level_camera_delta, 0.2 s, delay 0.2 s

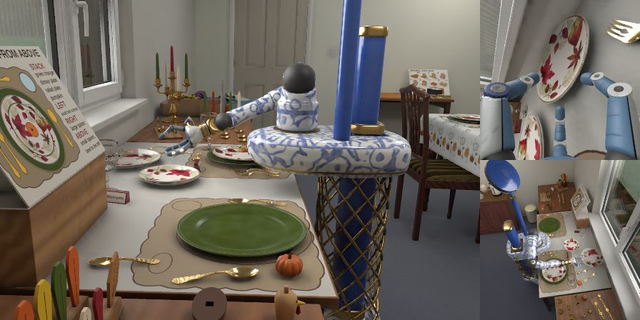R -288 394 1711, -90 37 -21, 36 93 8, 74, tips 0 -45 147, 39 23 147, -39 23 147. Base. Camera 457, 0 25 97, 100 -2 0

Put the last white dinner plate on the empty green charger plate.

R501502500500500500498t500508500i500500500m501500500 B500500500
